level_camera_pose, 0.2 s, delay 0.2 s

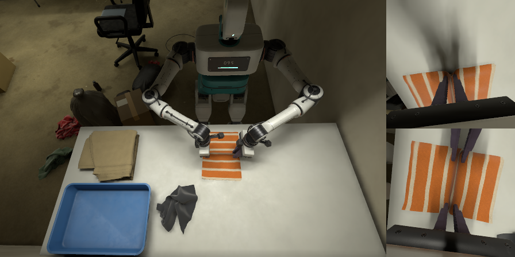R 22 1033 402, 10 99 -1, -2 0 -100, 16. L 176 1031 397, -25 97 1, -3 0 -100, 17. Base. Camera 1869, -5 88 48, 100 5 0
R506758350510599499498500400016 L544758349475597501497500400017 B500500500

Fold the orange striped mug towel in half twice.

R506759350510599499498500400031 L544759349475597501497500400016
